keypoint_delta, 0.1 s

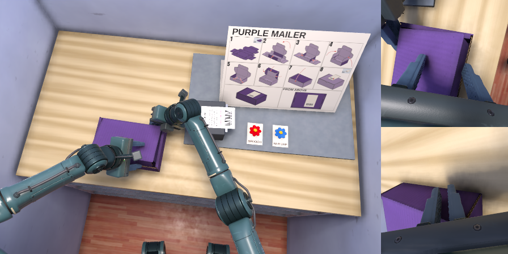R -129 984 335, -56 82 9, 81 57 -10, 12. L -169 922 207, 40 88 25, -14 33 -93, 60. Base. Camera 1026, 0 95 31, 100 1 0

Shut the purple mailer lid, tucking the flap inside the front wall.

R500500500 L501501506495499468497516482 B500500500
